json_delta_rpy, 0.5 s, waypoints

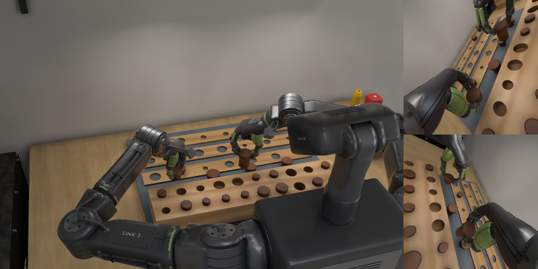R 497 -5 140, 2 2 -100, 69 72 3, 35, tips 15 21 124, 24 71 125, 6 71 125, -10 41 59, -21 41 54. L 505 210 109, 3 -2 -100, -79 61 -3, 35, tips 15 -20 124, 24 -70 125, 6 -70 125, -10 -40 59, -21 -41 54. Base. Camera -486 434 1035, 75 -23 -61, -27 -96 3

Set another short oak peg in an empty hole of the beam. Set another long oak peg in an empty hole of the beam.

{"right": {"position": {"x": -74.0, "y": -83.3, "z": 21.4}, "rotation": {"roll": 0.1, "pitch": -0.3, "yaw": -15.1}, "grip": 0.21, "thumb": {"thumb_x": 1.2, "thumb_y": 16.4, "thumb_z": -3.2}, "index": {"index_x": -1.2, "index_y": -8.8, "index_z": -1.8}, "middle": {"middle_x": -0.1, "middle_y": -7.8, "middle_z": -2.1}, "ring": {"ring_x": 0.0, "ring_y": 1.0, "ring_z": -2.2}, "little": {"little_x": -0.1, "little_y": 1.0, "little_z": -2.5}}, "left": {"position": {"x": -53.9, "y": -99.7, "z": 24.9}, "rotation": {"roll": 0.3, "pitch": -0.1, "yaw": 17.8}, "grip": 0.21, "thumb": {"thumb_x": 1.1, "thumb_y": -17.3, "thumb_z": -3.4}, "index": {"index_x": -1.3, "index_y": 9.2, "index_z": -1.9}, "middle": {"middle_x": -0.2, "middle_y": 8.5, "middle_z": -2.8}, "ring": {"ring_x": 0.0, "ring_y": -1.0, "ring_z": -2.4}, "little": {"little_x": -0.1, "little_y": -1.2, "little_z": -2.2}}}
